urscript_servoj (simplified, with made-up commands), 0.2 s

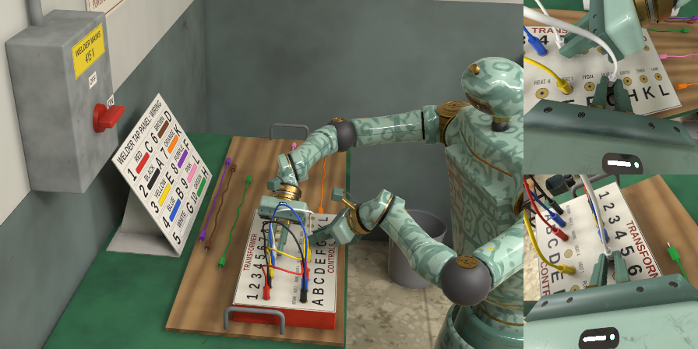R joints 95 21 -76 77 101 -58 4, 675 28 80, 34 65 -67, 89 -45 2, 14. L joints 102 33 -92 119 57 -66 81, 572 0 84, 63 -50 -60, -62 -78 0, 14. Torso joints 184. Base. Camera 970 1300 993, -18 -86 -48, -98 20 1
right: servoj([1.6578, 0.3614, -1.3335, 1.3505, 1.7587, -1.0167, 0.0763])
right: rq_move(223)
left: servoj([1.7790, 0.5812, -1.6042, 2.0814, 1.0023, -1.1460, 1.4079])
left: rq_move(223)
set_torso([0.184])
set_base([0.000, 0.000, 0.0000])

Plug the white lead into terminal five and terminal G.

right: servoj([1.6852, 0.3575, -1.3397, 1.3517, 1.7825, -1.0577, 0.1000])
right: rq_move(255)
left: servoj([1.8372, 0.5730, -1.6264, 2.0780, 1.0797, -1.1503, 1.4057])
left: rq_move(255)
set_torso([0.182])
set_base([0.000, 0.000, 0.0001])
